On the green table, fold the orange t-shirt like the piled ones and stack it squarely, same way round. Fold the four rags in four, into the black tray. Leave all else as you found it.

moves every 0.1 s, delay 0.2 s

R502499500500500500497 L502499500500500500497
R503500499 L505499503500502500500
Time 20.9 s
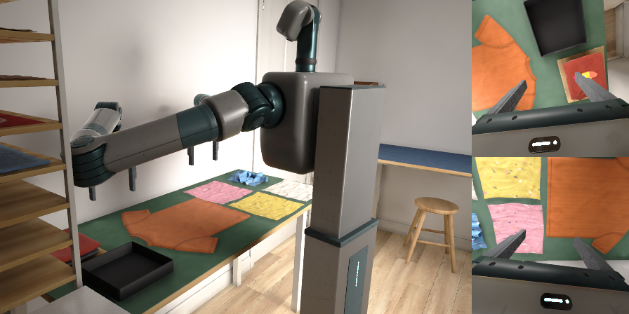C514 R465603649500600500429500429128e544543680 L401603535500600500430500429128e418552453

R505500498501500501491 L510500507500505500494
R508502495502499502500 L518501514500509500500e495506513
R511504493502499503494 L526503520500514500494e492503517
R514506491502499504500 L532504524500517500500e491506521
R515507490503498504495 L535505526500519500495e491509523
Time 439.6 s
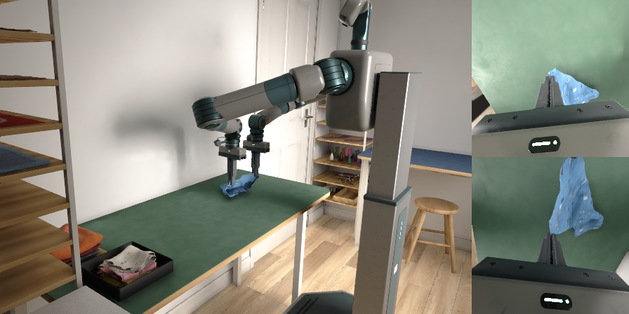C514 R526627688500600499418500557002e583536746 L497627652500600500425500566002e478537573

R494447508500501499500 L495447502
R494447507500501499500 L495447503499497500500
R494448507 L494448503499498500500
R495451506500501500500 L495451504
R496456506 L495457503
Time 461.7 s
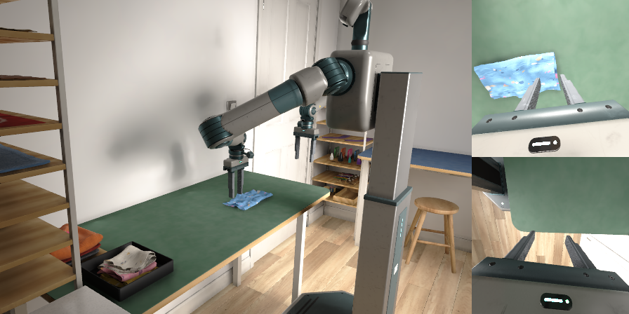C514 R593618728499600500426500567080e655517777 L502640643501600501441501420052e485552562

L501517495
L501520495e503506500
L501521496
L501520497
L501518498
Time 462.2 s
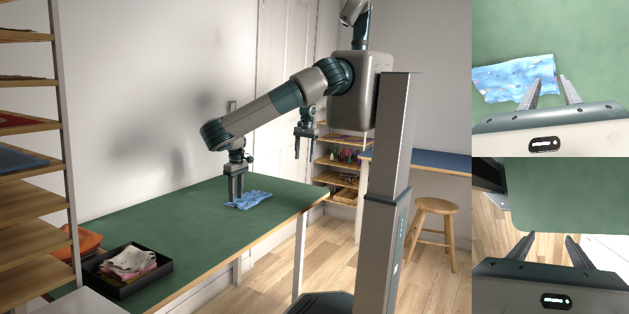C514 R593618728499600500426500567080e655517777 L503645642501600501441501420049e486554561

L501514499
L501510499
L500506499
hold
hold
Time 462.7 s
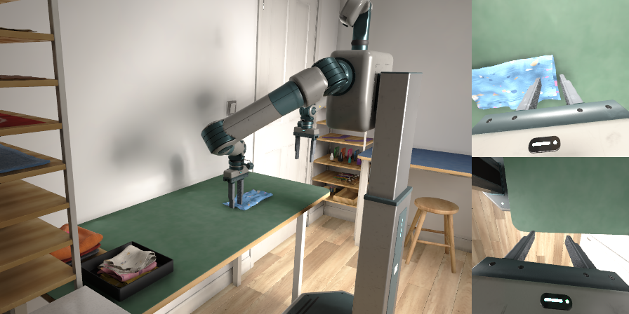C514 R593618728499600500426500567080e655517777 L503651641501600501441501420049e487557562

hold
L501501500500500500493
L502501501500500500487
L503501502
L503501502500500500495
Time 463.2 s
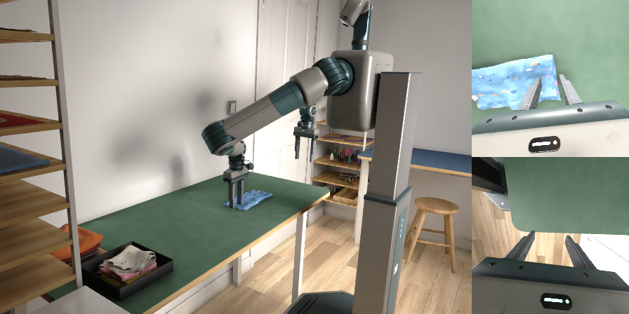C514 R593618728499600500426500567080e655517777 L503652642501600501441502420036e487557561

L504501503
L504501503500500500495
L504501504
L504501503500500500495
L504501504
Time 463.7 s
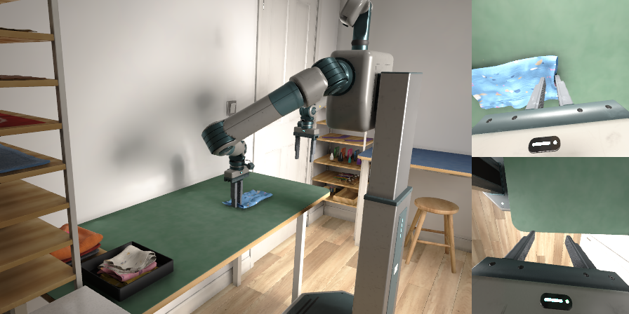C514 R593618728499600500426500567080e655518777 L504652643501600501441502420025e487558562

L504501503500500500495
L504501504
L504501503500500500495
L504501504
L504501503500500500494
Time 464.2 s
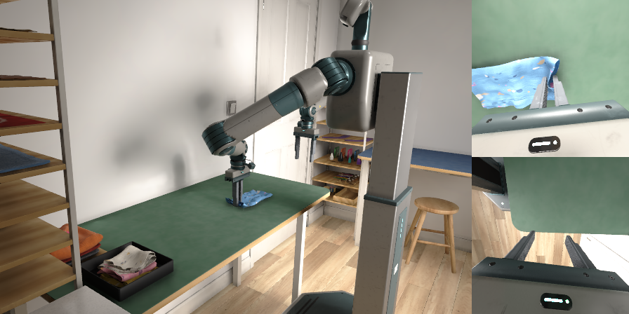C514 R593618728499600500426500567080e655518777 L505652644501600501441502420011e488558564

L505501504500500500494
hold
L504501503
hold
hold
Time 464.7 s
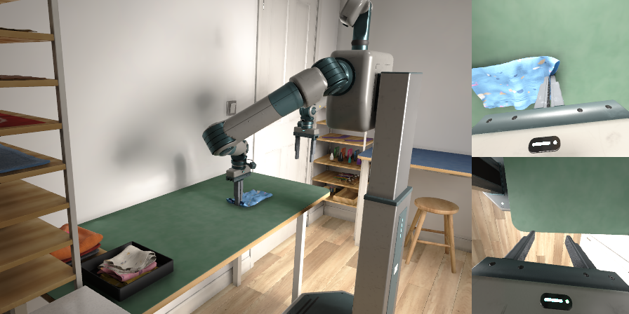C514 R593618728499600500426500567080e655518777 L505652645501600501441501419004e488559565

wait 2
L502495499
L502487499
L501475497501500499500
L499464495
L497459492502500499500e490477487
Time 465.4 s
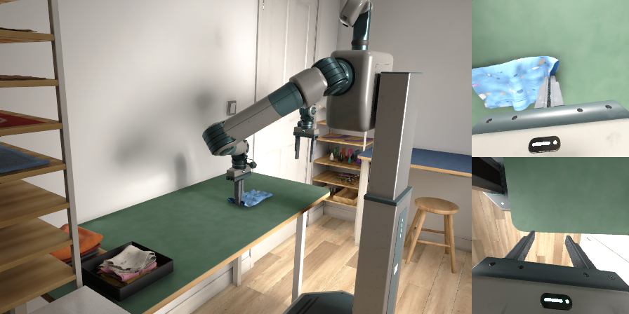C514 R593618728500600500426500567080e655518777 L506651646501600501441501420003e488559566

L497457490
L496457488
L495457486501500499500
L494458483
L492459481
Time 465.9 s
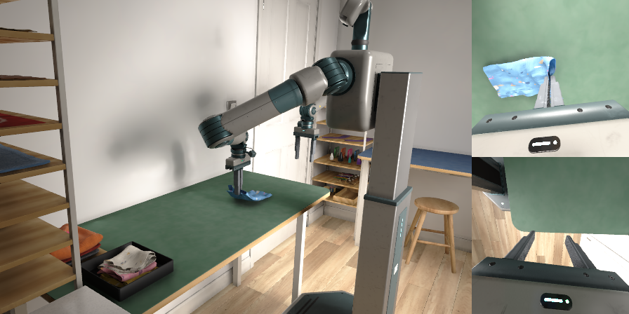C514 R593618728499600500426500568080e655517777 L505636643502600503441504420003e484551560

L491460478500500499500
L491461477
L491464475
L490465474
L489467472
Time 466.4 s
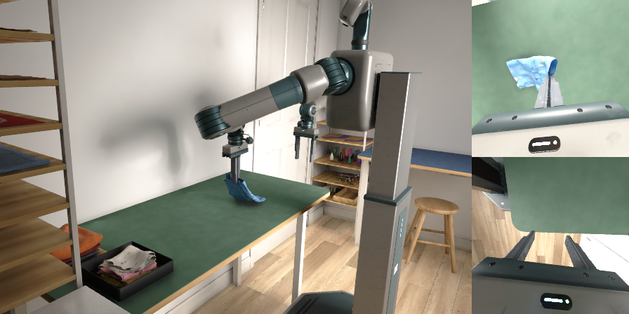C514 R593618728500600500426500567080e655517777 L502621636503600504441505420003e482542551

L489468471
L487469469
L487470467e505472468
L486471466e507473467
L486472465499500501500
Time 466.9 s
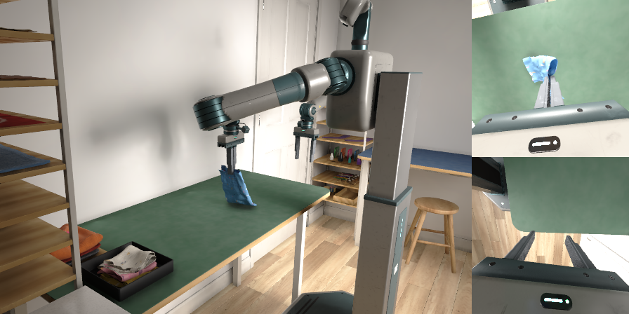C514 R593618728500600500426500567080e655517777 L497608626503600504441505420003e482533540

L486475464
L485477463
L485480463
L484481463499500500500
L484483463499500501500
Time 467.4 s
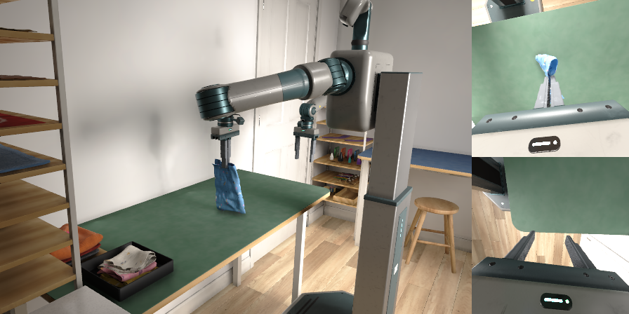C514 R593618728500600500426500567080e655517777 L491598613502600503441504420003e486523526

L483484463
L483485462499500501500
L483486461498500501500
L482487460
L481488460498500501500
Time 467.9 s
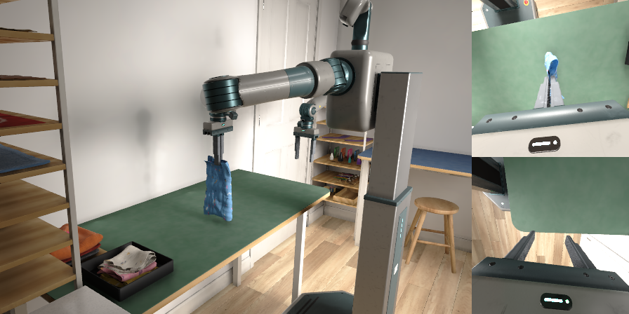C514 R593618728500600500426500567080e655517777 L484592599502600503441503420003e492516513

L482490463
L485492467
L488495473499500501500
L491496479
L495497487
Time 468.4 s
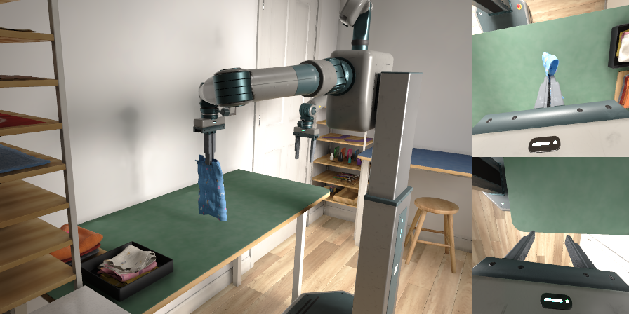C514 R593618728500600500426500567080e655517777 L476588585501600501441501420003e500511503

hold
L500499497
hold
hold
hold
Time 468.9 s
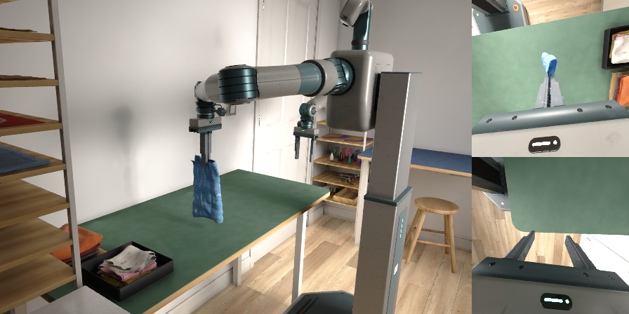C514 R593618728500600500426500567080e655517777 L474587580500600500440500420003e502509500

hold
hold
hold
L501498501
hold
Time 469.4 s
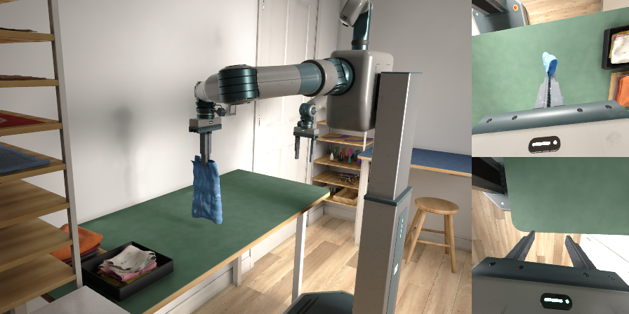C514 R593618728500600500426500567080e655517777 L474587580500600500441500420003e502509500

hold
hold
hold
hold
hold
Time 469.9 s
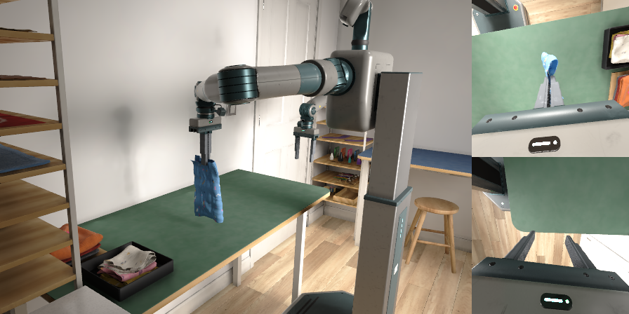C514 R593618728500600500426500567080e655517777 L473587580500600500441500420003e502509500

hold
hold
hold
hold
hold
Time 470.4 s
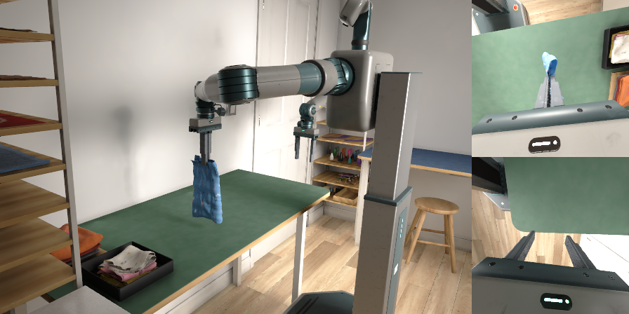C514 R593618728500600500426500567080e655517777 L473587580500600500441500420003e502509500

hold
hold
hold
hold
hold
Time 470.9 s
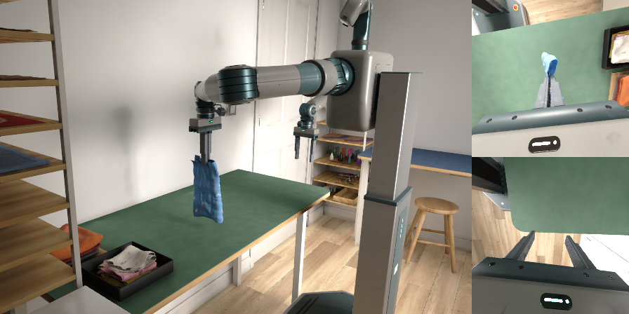C514 R593618728500600500426500567080e655517777 L473587580500600500441500420003e502509500

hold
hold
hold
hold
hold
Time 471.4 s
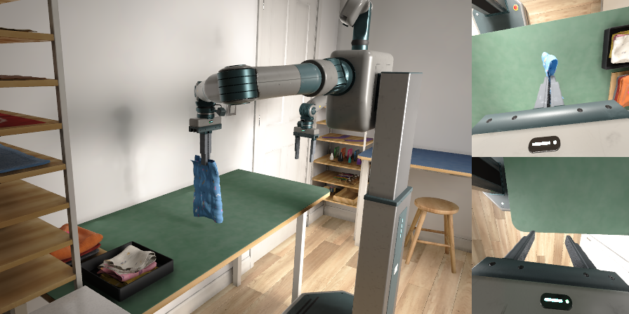C514 R593618728500600500426500567080e655517777 L473587580500600500441500420003e502509500

L498498494
L495496488
L489493478500499500500
L484491470
L481489465
L479489463500499500500
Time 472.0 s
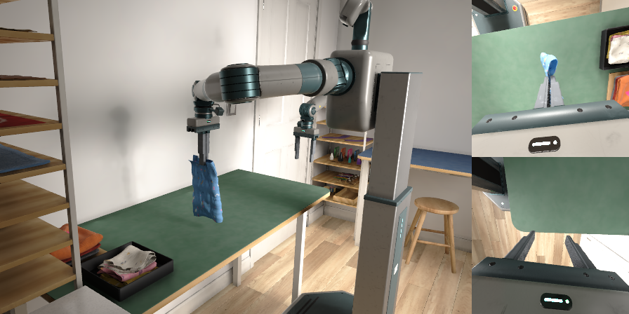C514 R593618728500600500426500567080e655517777 L471586576500600500441500419003e504509499

L479489462
L478490462
L478490462500499501500
L478491462
L478492462499498501500
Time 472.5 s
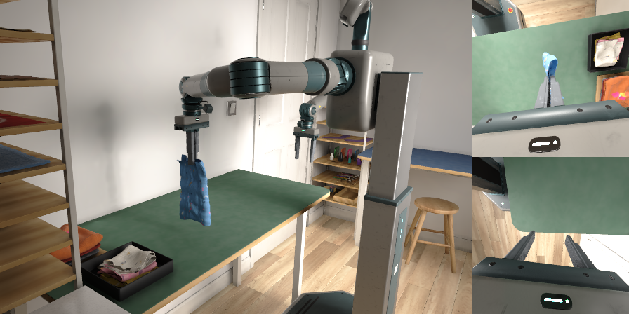C514 R593618728500600500426500567080e655517777 L462582562501600500442501419003e510505493

L478492462
L478493461
L478494461500499500500
L478495462500499500500
L478495462
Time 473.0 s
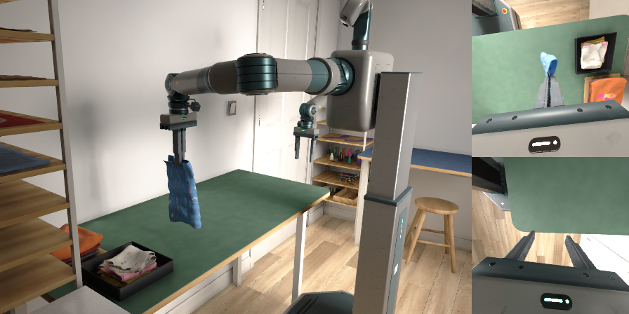C514 R593618728500600500426500567080e655517777 L453580548500600500443500418003e514502490

L478495462500498501500
L478495461
L478495461499498501500
L478496462
L478496462499498500500
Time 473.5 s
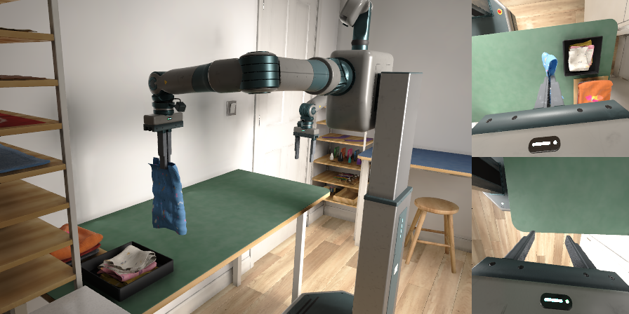C514 R593618728500600500426500567080e655517777 L444578534500600501445501417003e516501488

L478497462
L478498462
L478499463
L479501466
L482503471
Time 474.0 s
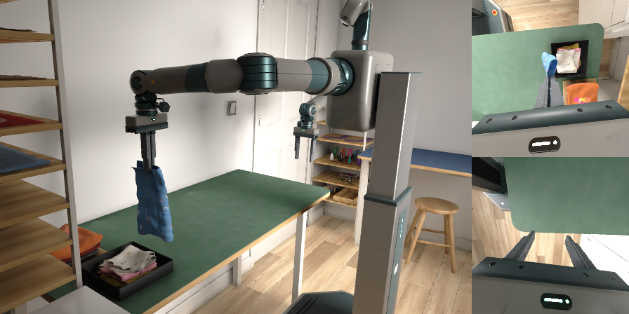C514 R593618728500600500426500567080e655517777 L434578519501600500446501416003e514502490

L486504476
L490504482
L494502489
hold
hold
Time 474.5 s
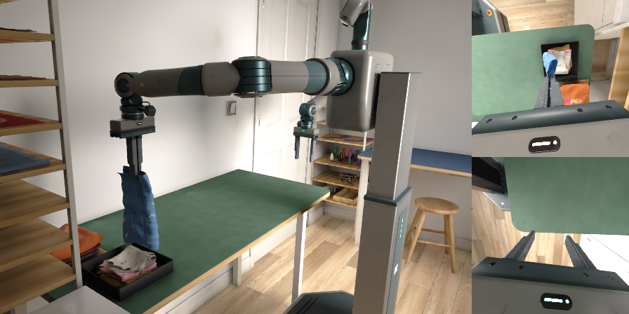C514 R593618727500600500426500567080e655517777 L427579509501600500446501416003e511504492

L501498499500499501500
hold
hold
L502499500500500500500
hold
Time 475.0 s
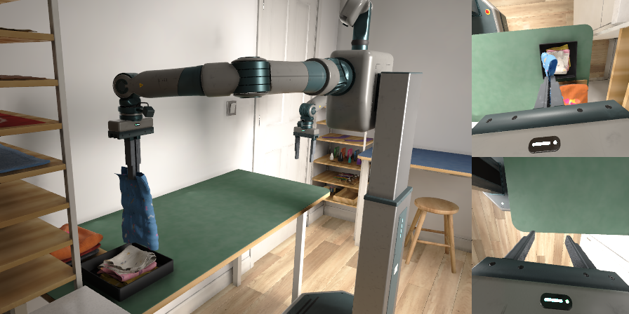C514 R593618728500600500426500567080e655517777 L427580508500600500447500415003e510504493

hold
hold
L500502499
L499506497
L497512494
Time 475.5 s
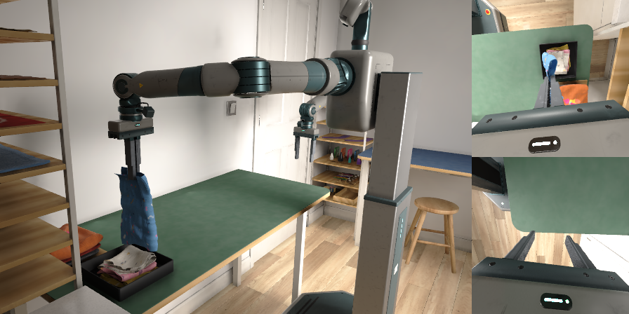C514 R593618728500600500426500567080e655517777 L427580508500600500447500416003e510504493

L495516491
L493518489499501501500
L492518487
L491517485499502501500
L491517484499501501500
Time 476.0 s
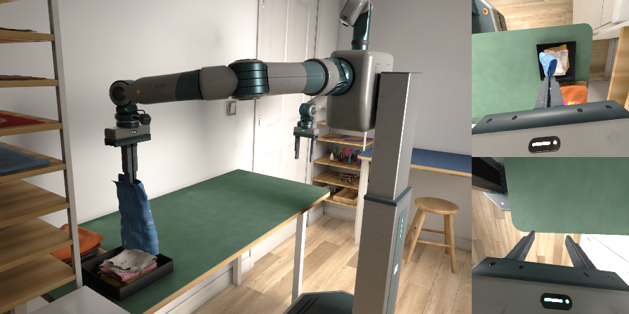C514 R593618727500600500426500567080e655517777 L424585505500600500446500416003e509506494

L490517484498502501500
L490517484498502501500
L490517484498502502500
L490517484498502502500
L491518484498502502500
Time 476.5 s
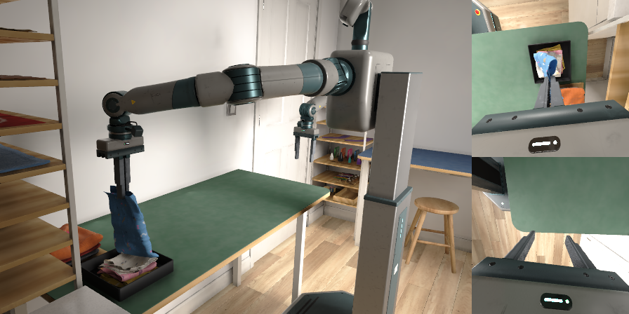C514 R593618727500600500426500567080e655517777 L420592499499600498444498417003e505509497

L491518484498502502500
L491518485497502502500
L491518485
L491518485497501502500
L491518486497501502500
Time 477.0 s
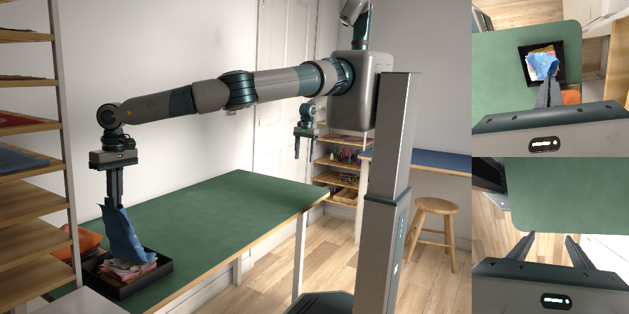C514 R593618727500600500426500567080e655517777 L416600493497600496442495419003e501513502

L492517487497501502500
L493515488497501502500
L495512491
L497509493
L499505496499500501500
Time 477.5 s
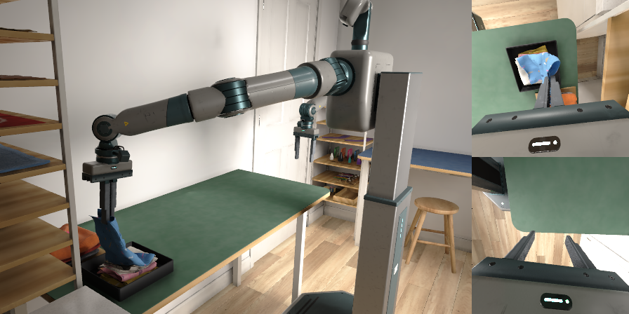C514 R593618728500600500426500567080e655517777 L412607488495600493441492420003e497518507

L500502498499500501500
L501499499
hold
hold
hold
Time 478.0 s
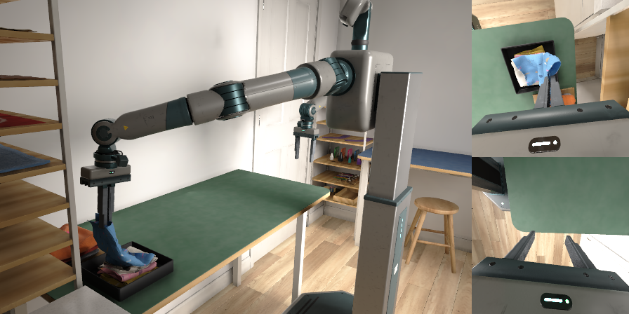C514 R593618727500600500426500567080e655517777 L411609487494599492441490420003e496521509

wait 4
L502498501
hold
hold
hold
L502502500
L502507499499500501500
L501513499498499502500
L501518499497498502500
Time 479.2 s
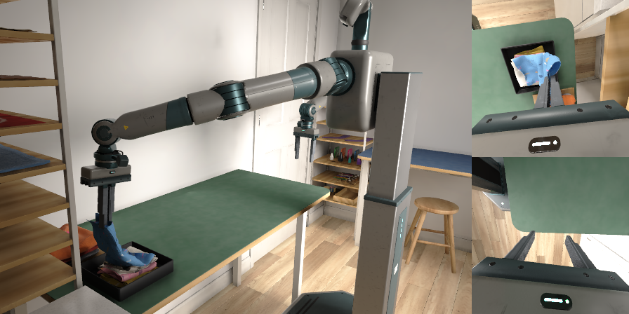C514 R593618728500600500426500567080e655517777 L411609487494599492441490420003e496520509

L503520501496498503500
L505521504496498503500
L508520508496498503500
L510519511496497503500
L512518513496497503500
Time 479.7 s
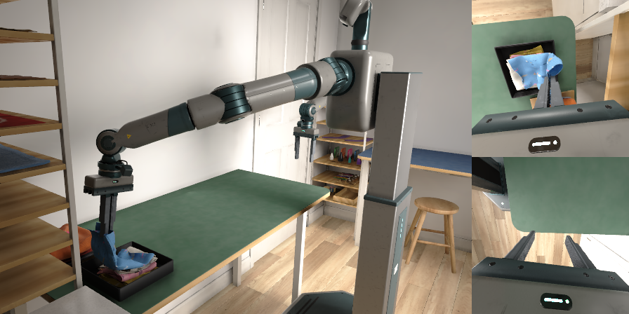C514 R593618728500600500426500567080e655517777 L411617487491599487443485419003e497523509

L512518515496497503500
L513517515496498503500
L513516515496498503500
L513515516496498503500
L513514516496498503500
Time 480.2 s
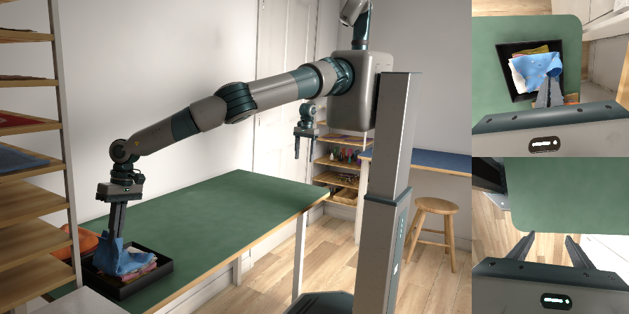C514 R593618728500600500426500567080e655517777 L415624492488597481447478418003e500522504

L513514516495498503500
L513514516495498503500
L513514516495498503500
L512513516495497503500
L511512514495497503500
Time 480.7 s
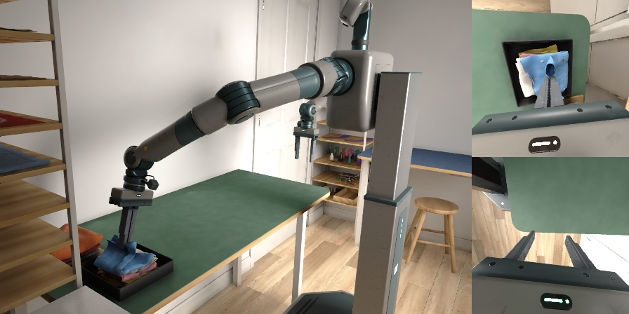C514 R593618728500600500426500567080e655517777 L420631498485596475450470418003e502521502

L511511513496498502500
L509509510496498502500
L507506507e495502505
L505503505498499501500
hold
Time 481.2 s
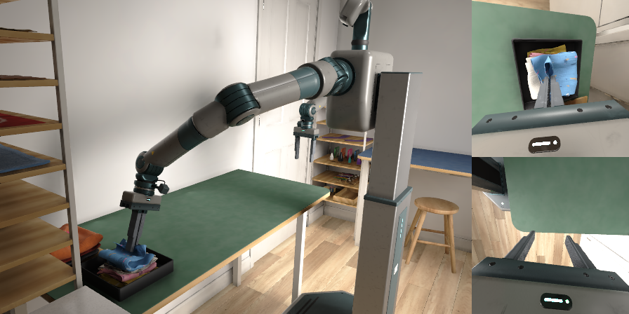C514 R593618728500600500426500567080e655517777 L424636502482593469454464419003e502523503

hold
hold
hold
L502500502501500500506
L503500504502500499516
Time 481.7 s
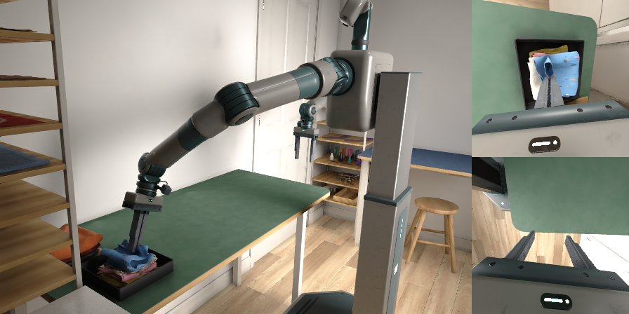C514 R593618728500600500426500567080e655517777 L424636503482593467455463419003e501522503

L504501505503500498500
L504501506504500498510
L505501506504500498500
L505501506504500498500
L506501507504500498500
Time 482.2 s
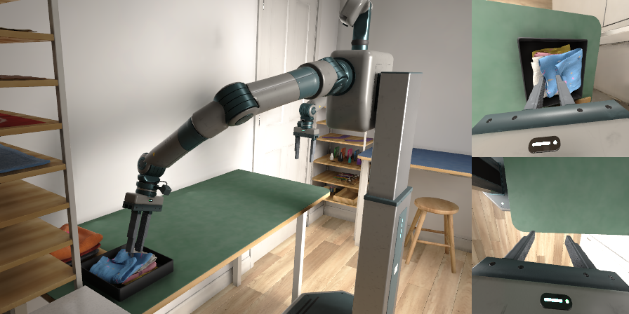C514 R593618728500600500426500567080e655517777 L425637505484594470454466418029e501523503

L507501510505500498504
L509500515506500497500
L511499519508500496500
L512496521509500495500
L512493520509500495500
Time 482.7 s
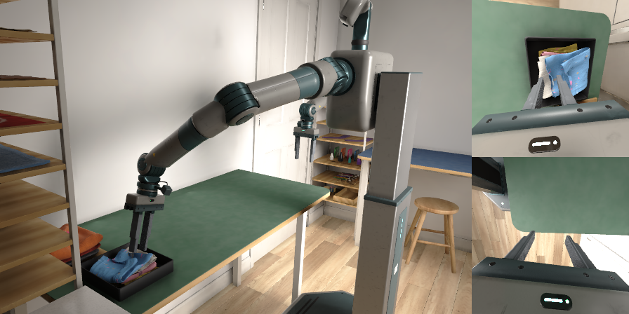C514 R593618727500600500426500567080e655517777 L427638508487596476453473416033e502522503

L510487517507500496500
L507482512505500497496
L505478508504501498500
L503476505504501499500
L502476501503502499500
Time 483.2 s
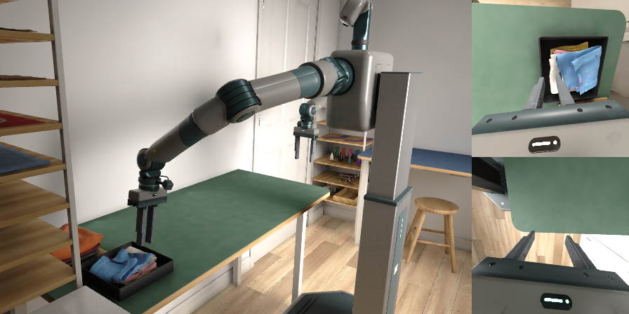C514 R593618727500600500426500567080e655517777 L431635515492599486452484414029e503520502

L500477497502503499495
L499479494502505499500
L497480490501505499500
L495481487501505499500
L493482485501505499496
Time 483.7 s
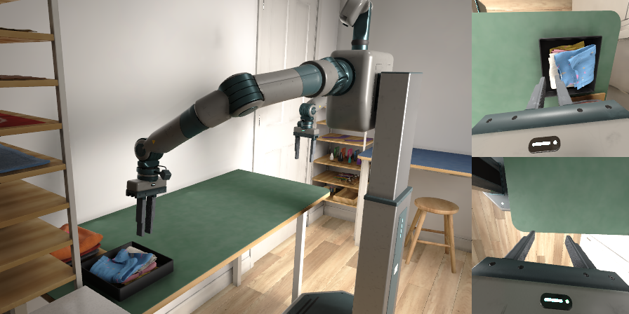C514 R593618728500600500426500567080e655517777 L431626514493599489448487415024e504516499

L493484483501505500500
L493487483501504500500
L494490485501504500500
L496492488
L497494492
